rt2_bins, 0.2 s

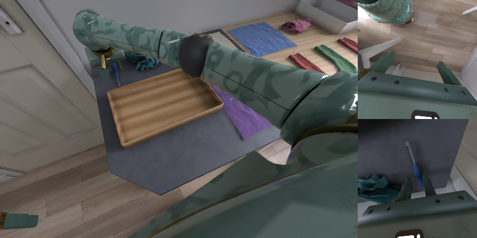R 733 -60 32, 41 -7 -91, 15 99 0, 28. L 335 300 64, -7 0 -100, 17 99 -1, 110. Base. Head -31 59. Camera 193 -35 426, 43 -27 -86, -52 -85 0

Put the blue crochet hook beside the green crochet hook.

0 129 129 125 128 128 128 188 128 128 128 128 128 128 0 128 128 128 128 128
